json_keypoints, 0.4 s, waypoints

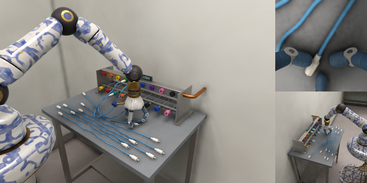R 534 -155 4, 0 1 -100, 93 36 0, 29, tips 0 -23 132, 19 11 133, -19 11 132. Base. Camera -45 -648 511, 71 58 -41, 63 -78 0
{"arm": {"points": [534.5, -156.2, 123.8, 511.5, -163.9, 3.8, 556.7, -146.3, 3.9], "thumb": [0.0, -22.6, 132.3], "index": [19.3, 10.8, 132.8], "middle": [-19.0, 11.2, 132.4]}, "base": [0.0, 0.0, 0.000]}

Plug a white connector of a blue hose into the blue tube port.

{"arm": {"points": [547.8, -150.5, 119.2, 525.1, -158.0, -0.9, 570.0, -140.6, -0.8], "thumb": [0.0, -22.0, 132.4], "index": [19.8, 11.2, 132.5], "middle": [-18.9, 11.2, 132.5]}, "base": [0.1, 0.0, 0.000]}
